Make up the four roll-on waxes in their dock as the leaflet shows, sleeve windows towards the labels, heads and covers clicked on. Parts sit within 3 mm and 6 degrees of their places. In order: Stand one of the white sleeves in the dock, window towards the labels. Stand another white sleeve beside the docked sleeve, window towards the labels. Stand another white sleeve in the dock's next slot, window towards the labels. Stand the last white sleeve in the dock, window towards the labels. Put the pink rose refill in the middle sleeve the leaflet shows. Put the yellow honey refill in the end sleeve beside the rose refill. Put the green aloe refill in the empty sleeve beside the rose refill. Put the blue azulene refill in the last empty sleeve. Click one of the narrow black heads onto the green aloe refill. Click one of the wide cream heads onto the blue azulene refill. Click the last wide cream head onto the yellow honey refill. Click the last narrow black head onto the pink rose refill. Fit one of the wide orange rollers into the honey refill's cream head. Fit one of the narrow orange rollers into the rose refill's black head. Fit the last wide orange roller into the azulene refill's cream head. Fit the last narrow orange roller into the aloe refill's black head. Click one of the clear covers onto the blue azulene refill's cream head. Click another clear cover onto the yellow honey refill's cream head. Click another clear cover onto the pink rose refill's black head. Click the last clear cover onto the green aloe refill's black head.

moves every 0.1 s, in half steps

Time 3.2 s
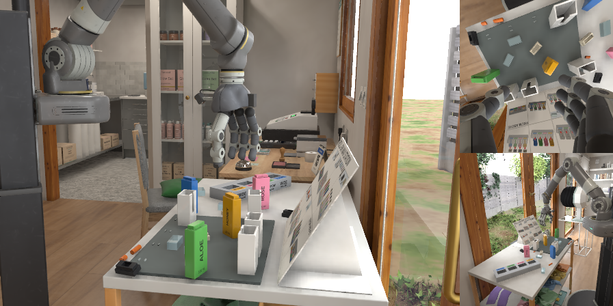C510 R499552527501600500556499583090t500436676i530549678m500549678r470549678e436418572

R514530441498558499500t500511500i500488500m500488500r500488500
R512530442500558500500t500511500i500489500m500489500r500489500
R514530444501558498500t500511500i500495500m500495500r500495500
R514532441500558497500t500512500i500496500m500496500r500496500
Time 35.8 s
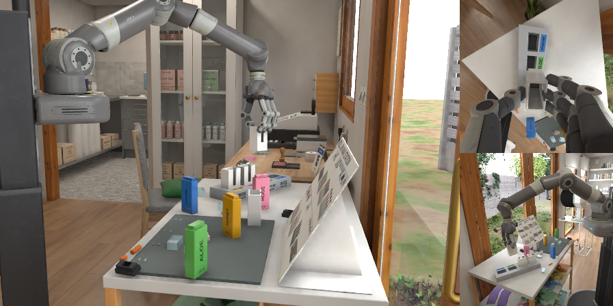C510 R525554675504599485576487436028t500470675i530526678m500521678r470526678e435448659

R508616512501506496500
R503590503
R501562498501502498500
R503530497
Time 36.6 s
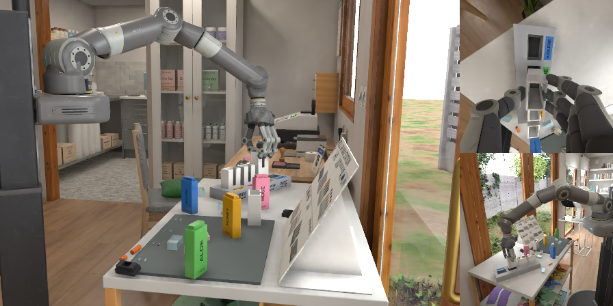C510 R526575677505599485573486433028t500470675i530526678m500521678r470526678e439460663

R498512499
R499514502
R500512503
R500508506
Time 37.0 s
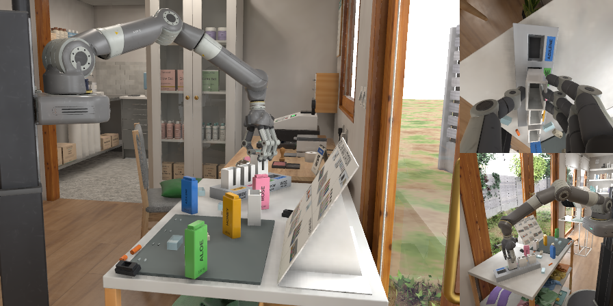C510 R526578677505599485573486433028t500470675i530526678m500521678r470526678e440462663

R501506508501500498500
R502506501507500501500e501500498
R501506493512500502500e509488487
R503508487514500502500
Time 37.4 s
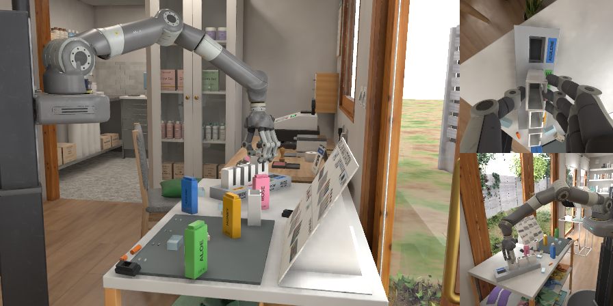C510 R526580677505599490573489433028t500470675i530526678m500521677r470526678e441461662

R502510486514500502500
R501516490510500501500
R500522494
R500520497
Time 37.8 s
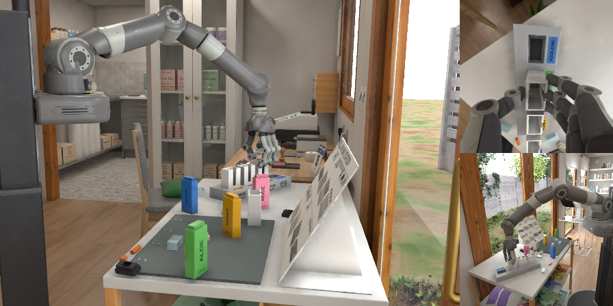C510 R526583675504600496573495432028t500470675i530526678m500521677r470526678e443460659

R501514498
hold
hold
hold
Rt500517495i500490497m500492498r500490497
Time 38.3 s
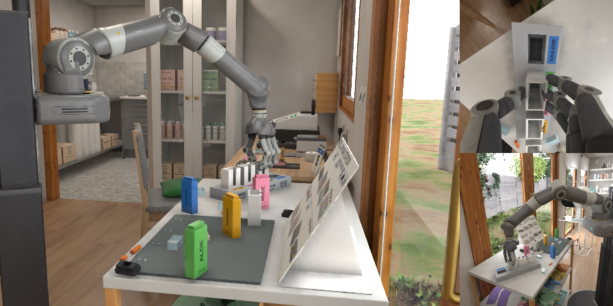C510 R527585675504600496573495432029t500469675i530527678m500522678r470526678e444461659

Rt500506498i500497499m500497499r500496499
Rt500499500i500501500m500501500r500501500
Rt500498500i500502500m500502500r500502500
Rt500497500i500503500m500503500r500503500
Rt500496500i500504500m500504500r500504500
Rt500493500i500506500m500512500r500506500
Rt500496500m500513500
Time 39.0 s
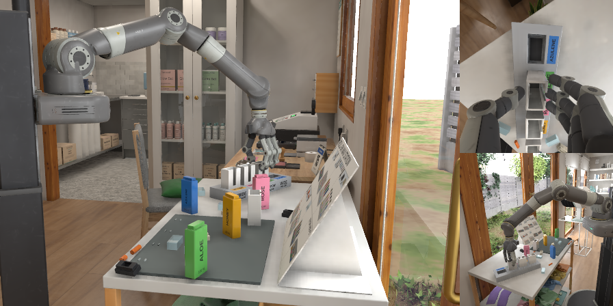C510 R527585675504600496573495432043t500464676i530532678m500530678r470532678e444461659

Rt500498500m500508500
hold
Rm500499500
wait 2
R500478500
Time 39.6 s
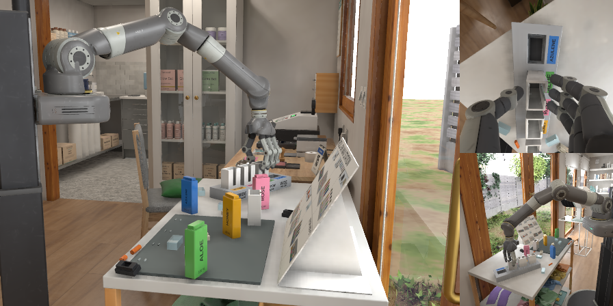C510 R527585675504600496573495432049t500463676i530534678m500535678r470534678e444461659

R498456493t500498500i500502500m500502500r500502500
R496444462500496500500
R493450425500492500500
R492464398502486501500
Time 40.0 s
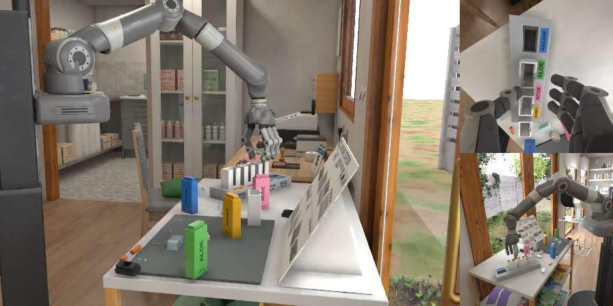C510 R526574664505600497576494436052t500461676i530536678m500536678r470536678e442450655

R488480385500478503500
R487490383499474502500
R487494383499474502500
R488496382500474503500
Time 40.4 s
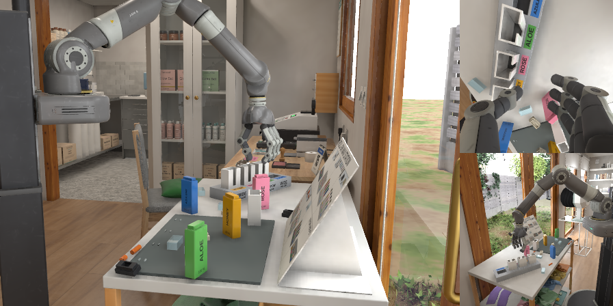C510 R523572638505600498587495452052t500461676i530536678m500536678r470536678e444439641

R489498380500476503500
R489500380499476502500
R487500383499474502500e515480434
R488500382499474502500e514484431
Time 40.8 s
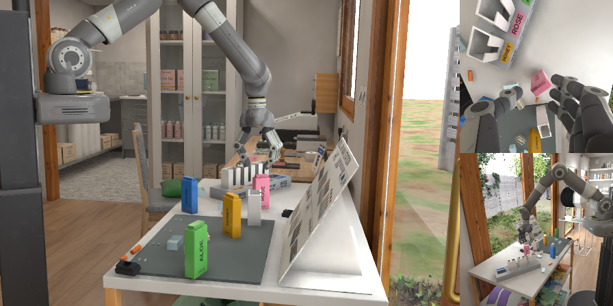C510 R520572612504600499595496470052t500461676i530536678m500536678r470536678e448433625

R488504382500474500500e515488426
R488506382502474501500e514490422
R488506382500476500500e515496421
R488510385499480502500e514500422
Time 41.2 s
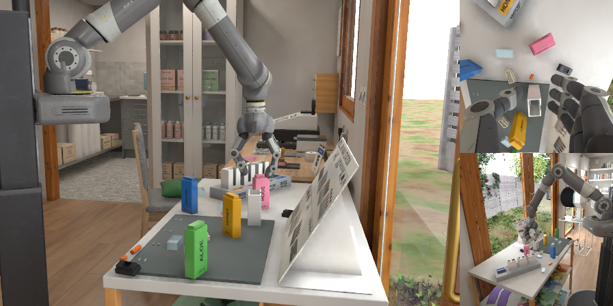C510 R517573586504600500599496489052t500461676i530536678m500536678r470536678e451430608

R490514394499484502500e513506429
R492518420500492500500e513510448
R493520449
R497512476
